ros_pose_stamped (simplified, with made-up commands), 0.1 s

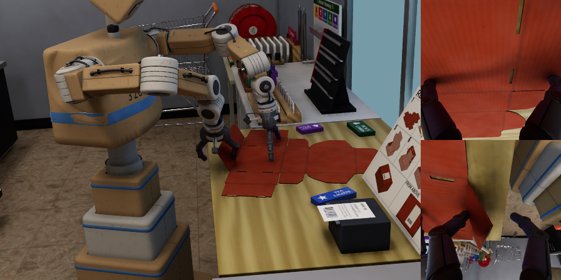R 353 -31 34, -10 49 -87, -98 -20 0, 76, tips 0 -48 147, 0 45 147. L 510 125 -3, 16 1 -99, -4 100 0, 126, tips 0 102 126, 0 -102 129. Base. Camera 807 -1560 669, -28 90 -34, 96 27 -7
right_pose: {position: {x: 0.3526, y: -0.0308, z: 0.0343}, orientation: {x: -0.747, y: 0.612, z: 0.199, w: 0.165}}
right_gripper: {position: 0.0760}
right_thumb: {thumb_x: 0.0000, thumb_y: -0.0476, thumb_z: 0.1466}
right_index: {index_x: 0.0000, index_y: 0.0450, index_z: 0.1467}
left_pose: {position: {x: 0.5097, y: 0.1252, z: -0.0031}, orientation: {x: -0.022, y: 0.997, z: 0.002, w: 0.078}}
left_gripper: {position: 0.1261}
left_thumb: {thumb_x: 0.0000, thumb_y: 0.1020, thumb_z: 0.1262}
left_index: {index_x: 0.0000, index_y: -0.1020, index_z: 0.1287}
base: {forward: 0.0000, left: 0.0000, turn_left: 0.000}

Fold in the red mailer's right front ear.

right_pose: {position: {x: 0.3475, y: -0.0292, z: 0.0312}, orientation: {x: -0.748, y: 0.610, z: 0.202, w: 0.165}}
right_gripper: {position: 0.0751}
right_thumb: {thumb_x: 0.0000, thumb_y: -0.0464, thumb_z: 0.1457}
right_index: {index_x: 0.0000, index_y: 0.0454, index_z: 0.1461}
left_pose: {position: {x: 0.5065, y: 0.1271, z: -0.0090}, orientation: {x: -0.014, y: 0.997, z: 0.021, w: 0.075}}
left_thumb: {thumb_x: 0.0000, thumb_y: 0.1024, thumb_z: 0.1255}
left_index: {index_x: 0.0000, index_y: -0.0963, index_z: 0.1327}
